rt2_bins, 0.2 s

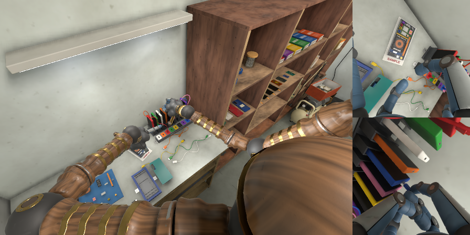R 896 -77 191, 87 -4 -48, 48 -7 87, 0, tips 0 33 117, 10 1 176, 1 -8 152, -10 2 176. L 743 223 189, 45 -21 -87, 89 5 45, 30, tips 0 25 163, 146 0 157, 0 -24 163, -143 0 160. Base. Camera 138 368 1020, 55 -38 -74, -59 -81 -3

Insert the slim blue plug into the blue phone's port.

0 128 128 124 128 128 128 255 128 128 128 128 128 128 128 128 128 128 128 128 128 128 128 128 128 128 216 128 128 128 128 128 128 128 128 128 128 128 128 128 128 128
